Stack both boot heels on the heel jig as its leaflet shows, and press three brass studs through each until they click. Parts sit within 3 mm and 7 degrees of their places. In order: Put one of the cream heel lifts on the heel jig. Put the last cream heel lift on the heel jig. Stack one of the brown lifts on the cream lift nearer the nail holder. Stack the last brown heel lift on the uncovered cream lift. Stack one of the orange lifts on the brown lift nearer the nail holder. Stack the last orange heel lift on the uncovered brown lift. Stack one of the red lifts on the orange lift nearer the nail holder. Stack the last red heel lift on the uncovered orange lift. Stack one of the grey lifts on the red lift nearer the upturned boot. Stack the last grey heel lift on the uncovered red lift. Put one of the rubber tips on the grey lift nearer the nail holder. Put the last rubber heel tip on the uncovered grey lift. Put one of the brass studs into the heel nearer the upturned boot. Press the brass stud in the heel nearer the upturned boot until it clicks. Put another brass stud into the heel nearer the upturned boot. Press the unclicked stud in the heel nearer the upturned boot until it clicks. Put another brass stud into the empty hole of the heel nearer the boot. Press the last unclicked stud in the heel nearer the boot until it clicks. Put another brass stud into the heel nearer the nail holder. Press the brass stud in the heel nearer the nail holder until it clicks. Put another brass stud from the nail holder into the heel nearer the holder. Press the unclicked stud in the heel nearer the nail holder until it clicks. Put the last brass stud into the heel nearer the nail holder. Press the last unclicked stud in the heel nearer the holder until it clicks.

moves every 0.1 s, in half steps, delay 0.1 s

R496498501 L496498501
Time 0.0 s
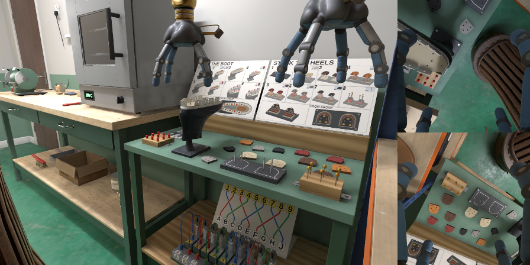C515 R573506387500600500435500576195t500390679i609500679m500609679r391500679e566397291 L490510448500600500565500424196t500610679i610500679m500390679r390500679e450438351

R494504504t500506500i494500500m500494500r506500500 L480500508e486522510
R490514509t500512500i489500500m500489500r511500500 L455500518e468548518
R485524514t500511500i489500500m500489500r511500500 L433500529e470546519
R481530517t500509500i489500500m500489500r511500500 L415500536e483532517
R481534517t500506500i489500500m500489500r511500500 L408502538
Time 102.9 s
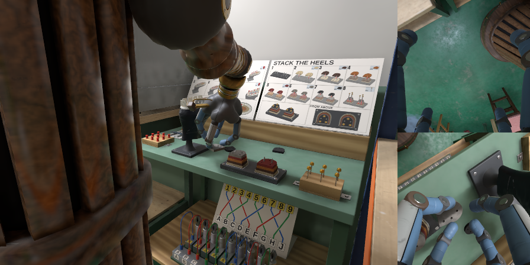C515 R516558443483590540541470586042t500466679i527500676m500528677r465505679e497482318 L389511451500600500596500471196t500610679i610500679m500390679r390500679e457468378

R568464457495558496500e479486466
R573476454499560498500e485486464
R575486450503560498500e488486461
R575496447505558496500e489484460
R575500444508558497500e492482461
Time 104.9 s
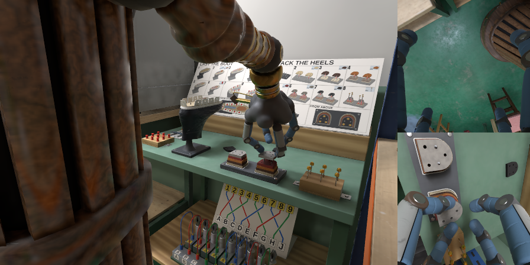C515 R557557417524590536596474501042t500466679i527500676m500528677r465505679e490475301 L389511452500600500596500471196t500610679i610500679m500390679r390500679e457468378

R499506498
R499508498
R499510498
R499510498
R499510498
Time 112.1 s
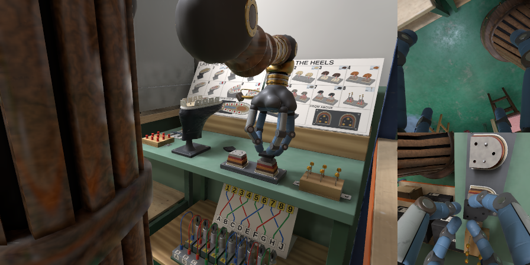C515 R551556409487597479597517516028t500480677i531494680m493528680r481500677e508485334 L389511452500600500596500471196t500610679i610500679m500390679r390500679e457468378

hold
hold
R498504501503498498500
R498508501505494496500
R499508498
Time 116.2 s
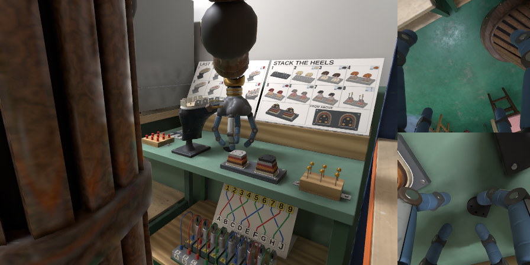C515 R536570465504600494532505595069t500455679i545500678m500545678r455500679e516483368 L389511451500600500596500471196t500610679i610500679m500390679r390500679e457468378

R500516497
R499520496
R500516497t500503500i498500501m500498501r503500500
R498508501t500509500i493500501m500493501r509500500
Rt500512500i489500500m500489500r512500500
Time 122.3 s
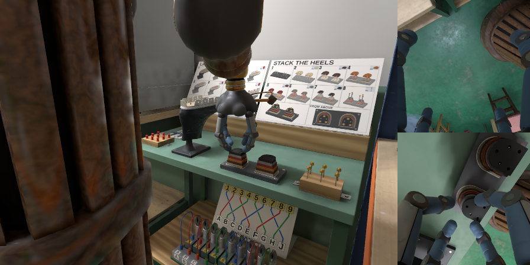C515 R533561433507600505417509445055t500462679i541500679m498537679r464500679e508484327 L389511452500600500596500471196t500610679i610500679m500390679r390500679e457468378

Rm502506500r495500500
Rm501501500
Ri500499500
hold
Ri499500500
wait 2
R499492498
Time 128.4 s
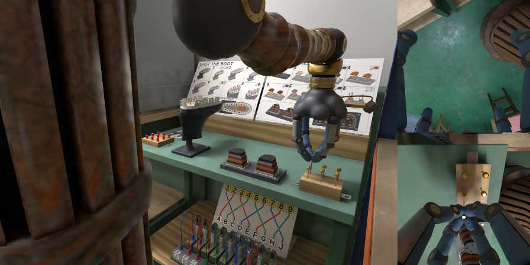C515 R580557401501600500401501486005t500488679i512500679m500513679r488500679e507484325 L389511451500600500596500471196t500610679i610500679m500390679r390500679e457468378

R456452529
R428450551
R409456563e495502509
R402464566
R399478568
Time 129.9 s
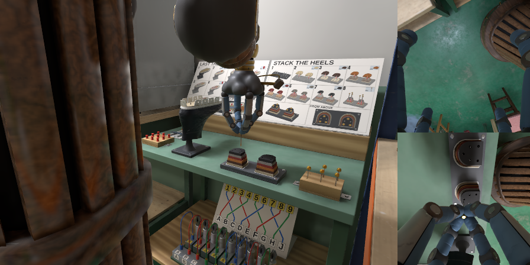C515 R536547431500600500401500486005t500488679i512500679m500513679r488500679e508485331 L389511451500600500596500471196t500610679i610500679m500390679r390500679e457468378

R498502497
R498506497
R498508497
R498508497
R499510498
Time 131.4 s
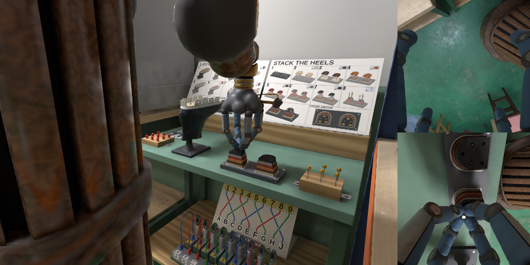C515 R536560431500600500401500486006t500487679i513500679m500513679r487500679e508485331 L389511451500600500596500471196t500610679i610500679m500390679r390500679e457468378

Rt500498500i502500500m500502500r498500500
Rt500498500i502500500m500502500r498500500
Rt500496500i504500500m500504500r497500500
Ri503500500
Rr498500500
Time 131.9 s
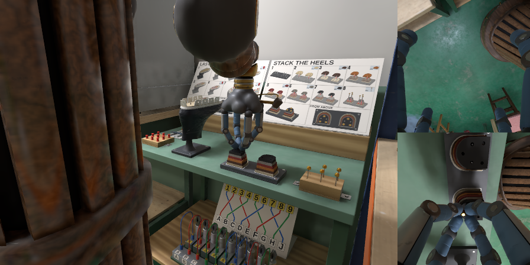C515 R536560431500600500401500486014t500483679i517500679m500517679r484500679e508485331 L389511451500600500596500471196t500610679i610500679m500390679r390500679e457468378

Rm500501500
Rm500500499r499500500
hold
R499498498
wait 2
R499488498
R498480501
R495484514
R494494525
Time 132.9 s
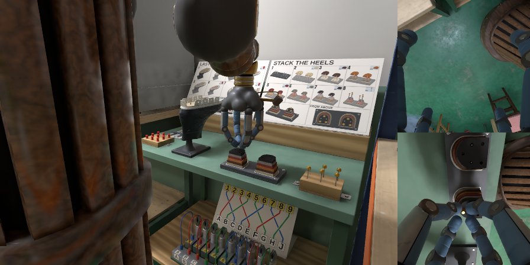C515 R536558431500600500401500486016t500482679i518500679m500518679r482500679e508485331 L389511451500600500596500471196t500610679i610500679m500390679r390500679e457468378

R496504518
R499512506
R499518498
R499520498
R498520501i502500502
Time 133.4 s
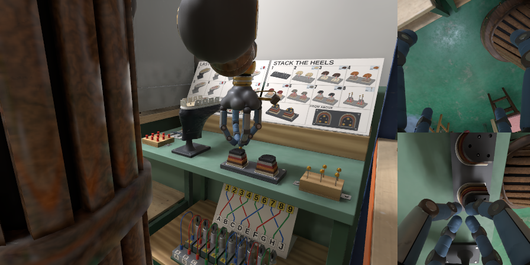C515 R536559434500600499401500486016t500482679i517500677m500518679r482500679e509485334 L388511451500600500596500471196t500610679i610500679m500390679r390500679e457468378

R498516501
R498500504i504500504
R498486504i505500505
R498488501i505500504
Ri501500500
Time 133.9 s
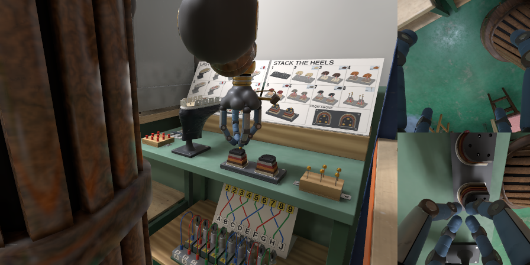C515 R536558435500600499401500486016t500482679i519500680m500518679r482500679e509485335 L389511452500600500596500471196t500610679i610500679m500390679r390500679e457468378

R498496494i498500498
hold
hold
hold
R500490497
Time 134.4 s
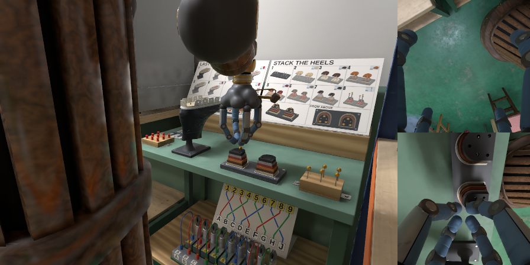C515 R536557435500600500401500486016t500482679i518500679m500518679r482500679e509485334 L389511451500600500596500471196t500610679i610500679m500390679r390500679e457468378

R505480491
R525478470
R546480449
R561488432
R571500422
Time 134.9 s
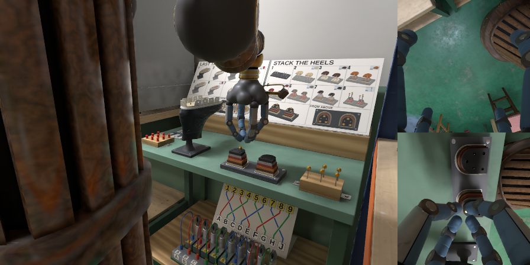C515 R541553429500600500401500486016t500482679i518500679m500518679r482500679e508485330 L388511452500600500596500471196t500610679i610500679m500390679r390500679e457468378

R576504418
R574504420
R574504420
R574504422e487496483
R568510424
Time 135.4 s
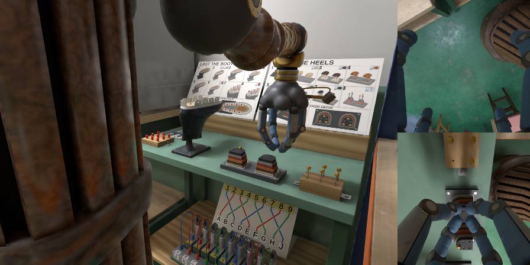C515 R562554407500600500401500486016t500482679i518500679m500518679r482500679e505483320 L389511451500600500596500471196t500610679i610500679m500390679r390500679e457468378

R558514435
R537514459
R515514481
hold
hold
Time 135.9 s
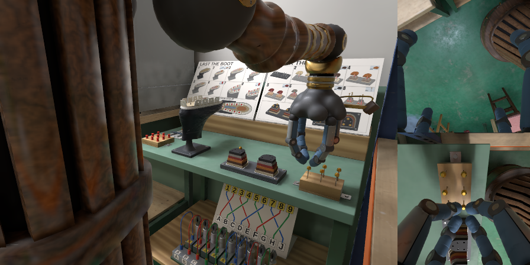C515 R575558393500600500401500486016t500482679i518500679m500518679r482500679e504482318 L389511451500600500596500471196t500610679i610500679m500390679r390500679e457468378

hold
hold
R497512500
R497526500
R498526501
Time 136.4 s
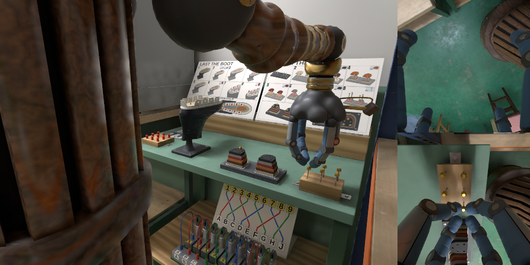C515 R575559393500600500401500486016t500482679i518500679m500518679r482500679e504482317 L389511451500600500596500471196t500610679i610500679m500390679r390500679e457468378

R500516500
R499508498
hold
hold
Rt500503500i497500500m500498500r503500500
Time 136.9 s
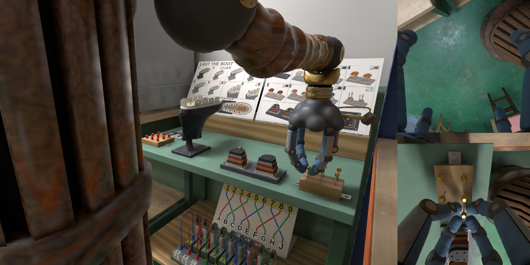C515 R575563393500600500401500486016t500482679i518500679m500518679r482500679e504482318 L389511451500600500596500471196t500610679i610500679m500390679r390500679e457468378

Rt500505500i495500500m500496500r505500500
Rt500505500m500496500r505500500
Rt500506500i495500500m500495500r505500500
Rt500506500i495500500m500495500r506500500
Rt500502498i497500498m500498498r503500498
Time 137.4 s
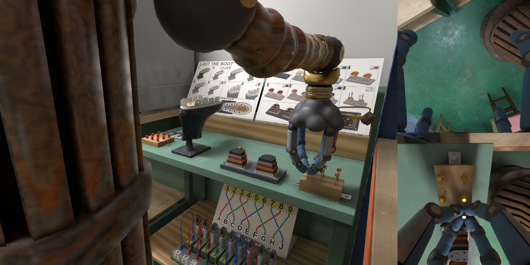C515 R575563393500600500401500486007t500487680i514500680m500515679r486500680e504482318 L389511451500600500596500471196t500610679i610500679m500390679r390500679e457468378

Rt500504496i493500495m500493495r507500495
Rt500507494i489500492m500488492r512500492
Rt500508495i488500493
hold
Ri489500494
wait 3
R499474498
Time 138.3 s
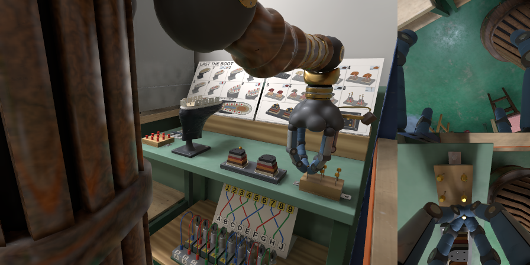C515 R575563393500600500401500486005t500488678i513500678m500513678r488500679e504482318 L389511451500600500596500471196t500610679i610500679m500390679r390500679e457468378

R497450500
R490446503
R480452510
R452452532
R423450554
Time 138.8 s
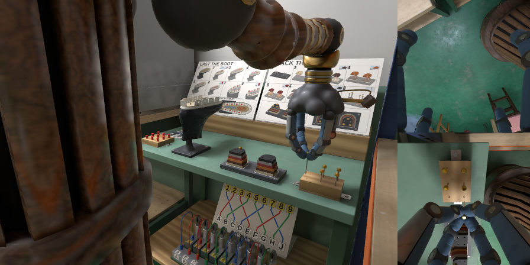C515 R573553395501600500401501486005t500488678i513500678m500513678r488500679e503482317 L389511451500600500596500471196t500610679i610500679m500390679r390500679e457468378

R405456566
R397466572
R395482574
R395496574
R398506574
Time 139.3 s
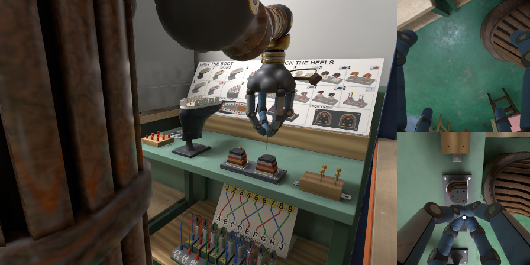C515 R549543413501600500401501486005t500488678i513500678m500513678r488500679e504483318 L389511452500600500596500471196t500610679i610500679m500390679r390500679e457468378

R407512567
R440516544
R473516518
R491510505
hold
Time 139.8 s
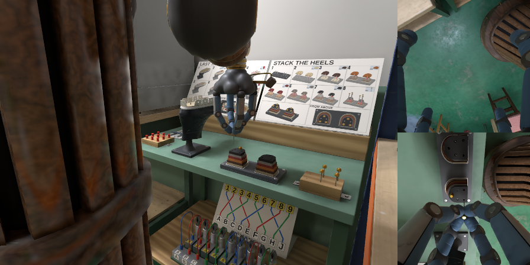C515 R529546427501600499401501486005t500488678i513500678m500513678r488500679e507484326 L388511452500600500596500471196t500610679i610500679m500390679r390500679e457468378

hold
hold
R500504500
R500510500
R500510500
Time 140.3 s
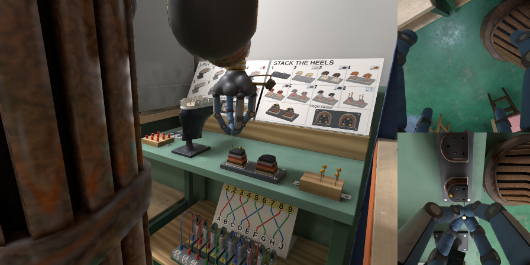C515 R529547427500600500401500486005t500488678i513500678m500513678r488500679e507484326 L389511451500600500596500471196t500610679i610500679m500390679r390500679e457468378

R499508498
R499508498
R499510498t500506497r512500493
R499516498e493500501
R498524497
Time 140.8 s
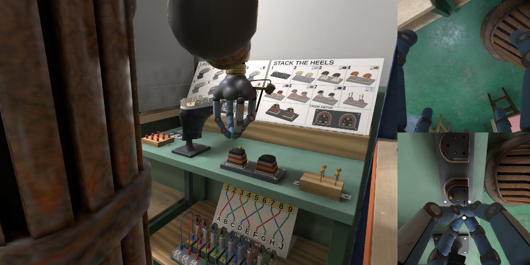C515 R529550428500600500401500486005t500488678i513500678m500513678r488500679e507484326 L389511451500600500596500471196t500610679i610500679m500390679r390500679e457468378

R499530496
R499532496
R500528497
R499522498t500505497i492500496m500492496r509500495
Rt500502499i497500498m500497498r503500498
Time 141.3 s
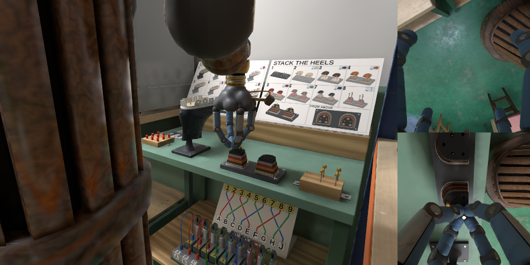C515 R529558427500600500401500486005t500488679i513500678m500513678r488500678e506484326 L389511451500600500596500471196t500610679i610500679m500390679r390500679e457468378

R499502498t500499500i501500500m500501500r499500500
Rt500499500i501500500m500501500r499500500
Rt500498500i502500500m500502500r498500500
Rt500498500i502500500m500502500r498500500
Rt500497500i503500500m500503500r497500500
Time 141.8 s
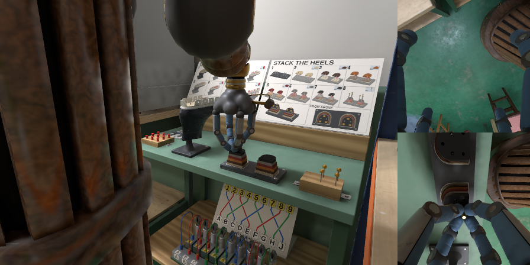C515 R529560427500600500401500486009t500486679i515500679m500515678r486500679e506484326 L389511451500600500596500471196t500610679i610500679m500390679r390500679e457468378

Rt500497500r497500500
Rm500501500
Ri501500500
Rt500499500r499500500
Rm500501500
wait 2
R499488498
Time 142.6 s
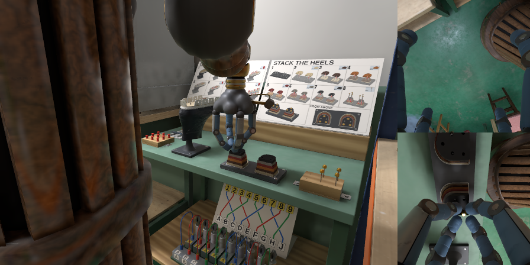C515 R529560427500600500401500486016t500482679i518500679m500518678r482500679e506484326 L389511451500600500596500471196t500610679i610500679m500390679r390500679e457468378

R496478498
R484484495
R472494494
R479504496
R492514499
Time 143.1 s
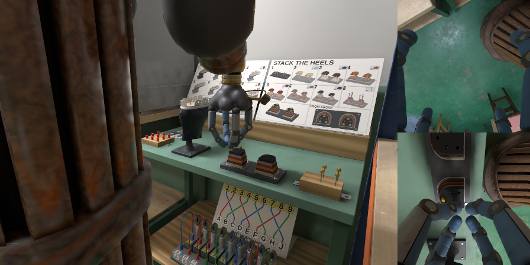C515 R526557427500600500401500486017t500482679i518500679m500518678r482500679e505484324 L389511451500600500596500471196t500610679i610500679m500390679r390500679e457468378

R499518498
R499516498
R496518498
R495514496t500497502
R493498498t500496503
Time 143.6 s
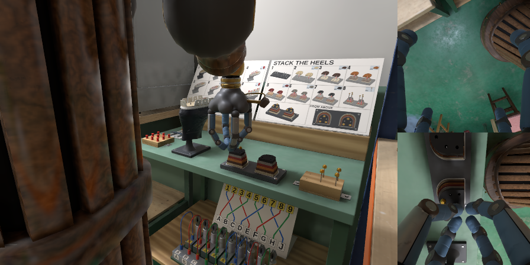C515 R526559427502600500401502486014t500485677i518500679m500518678r482500679e506484324 L389511451500600500596500471196t500610679i610500679m500390679r390500679e457468378

R493484498t500495503
R496484498
Rt500500499
hold
Rt500502499
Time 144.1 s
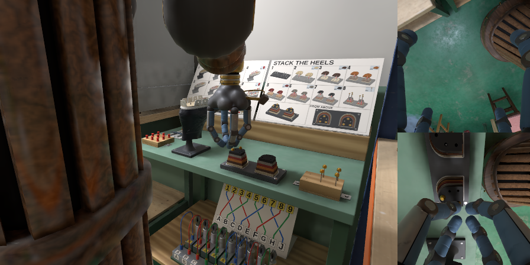C515 R525557427501600500401501486018t500481679i518500679m500518678r482500679e506484324 L388511452500600500596500471196t500610679i610500679m500390679r390500679e457468378

R500498497t500501500
R504488495
R511480491
R540478469
R571482448
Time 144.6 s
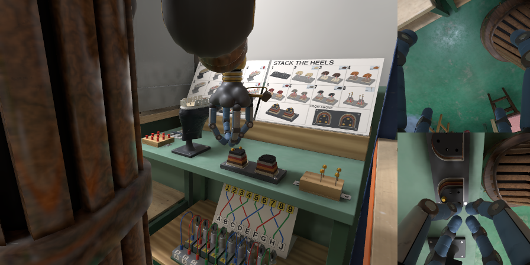C515 R528554425500600500401500486017t500482679i518500679m500519678r482500679e505484324 L389511452500600500596500471196t500610679i610500679m500390679r390500679e457468378

R591490434
R600498430
R604504429
R603504427e490496490
R603504428
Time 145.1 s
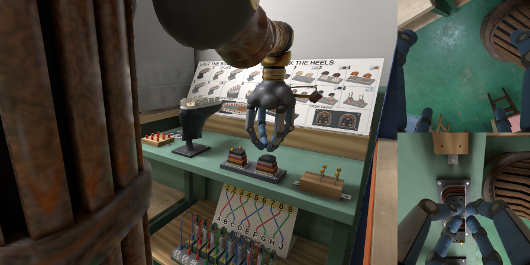C515 R554553407500600500401500486017t500482679i518500679m500519678r482500679e504482316 L389511451500600500596500471196t500610679i610500679m500390679r390500679e457468378

R602504429
R596508431
R587512435
R555514460
R522514483
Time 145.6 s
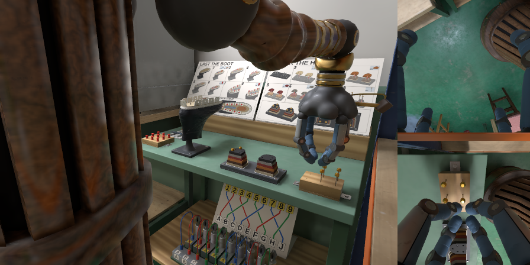C515 R580556389499600500401499486017t500482679i518500679m500519678r482500679e504482317 L389511451500600500596500471196t500610679i610500679m500390679r390500679e457468378

R505508496
R499502498
hold
hold
R497510500
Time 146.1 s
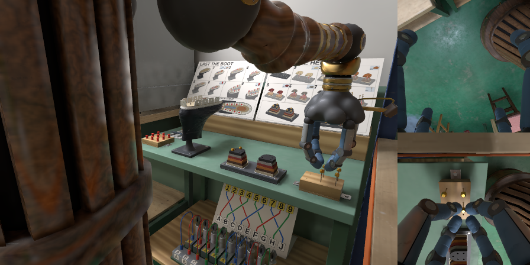C515 R582558388500600500401500486017t500482679i518500679m500519678r482500679e505482318 L389511451500600500596500471196t500610679i610500679m500390679r390500679e457468378

R497524502
R497524502
R497518500
hold
hold
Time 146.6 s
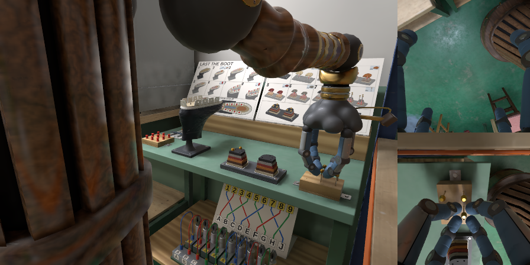C515 R582563388500600500401500486017t500482679i518500679m500519678r482500679e505483318 L389511452500600500596500471196t500610679i610500679m500390679r390500679e457468378

R497498500
Rt500505500i496500500m500496500r505500500
hold
Rt500505500i495500500m500496500r505500500
Rt500505500i495500500m500495500r505500500
Rt500505500i495500500m500495500r505500500
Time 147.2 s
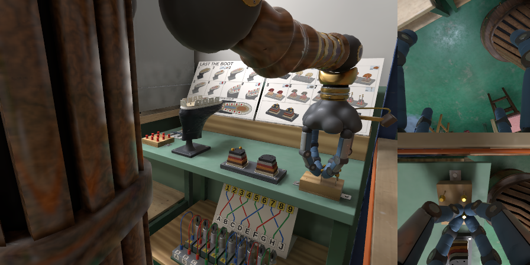C515 R582563388500600500401500486009t500486679i515500679m500515679r486500679e505482318 L389511451500600500596500471196t500610679i610500679m500390679r390500679e457468378

Rt500502499i497500498m500497498r503500498
Rt500504496i492500494m500493495r508500494
Rt500507494i488500492m500489492r512500492
Rm500489493
R499498498
